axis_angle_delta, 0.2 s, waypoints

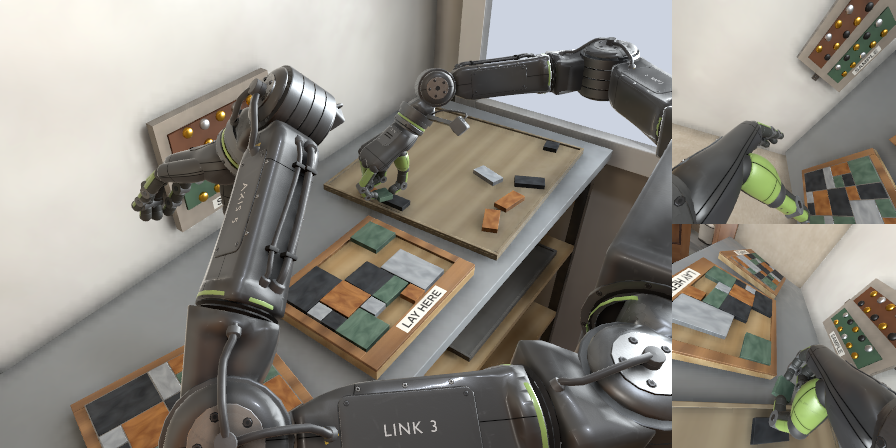R 537 -166 52, 4 8 -100, 41 91 9, 13, tips 18 26 107, 17 65 108, 7 44 64, -10 42 56, -22 42 51. L 513 259 275, 14 30 -94, -99 0 -15, 96, tips 15 12 123, 21 -106 124, 4 -106 125, -13 -107 122, -28 -104 102. Base. Camera 45 570 701, 50 -60 -63, -80 -60 -5

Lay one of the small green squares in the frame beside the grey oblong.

right position: -4.4 2.8 -0.1; rotation: 0.12 0.04 0.99 9.1; gripper: 0.0; thumb: -0.1 0.8 -0.4; index: 0.1 -0.8 -0.3; middle: 0.0 0.0 0.0; ring: -0.1 0.1 -0.1; little: 0.0 0.0 0.0
left position: 0.0 0.0 0.0
base: 0.0 0.0 0.0
